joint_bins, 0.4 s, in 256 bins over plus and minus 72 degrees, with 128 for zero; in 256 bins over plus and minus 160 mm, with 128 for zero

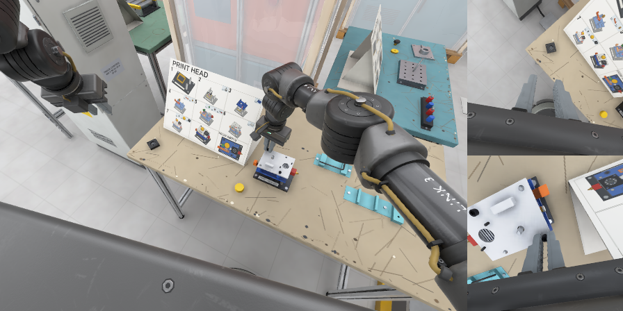R joints 79 -16 -103 28 -76 4 158, 602 8 962, 0 0 -100, 38 93 0, 8. L joints 139 68 -132 133 -79 -8 -8, 436 464 1195, 36 15 -92, 39 -92 0, 27. Torso joints 894. Base. Head 14 55. Camera 120 18 1579, 55 14 -82, 25 -97 0

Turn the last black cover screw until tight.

129 128 125 131 129 130 119 54 128 128 128 128 128 128 128 62 128 128 128 128 128 128
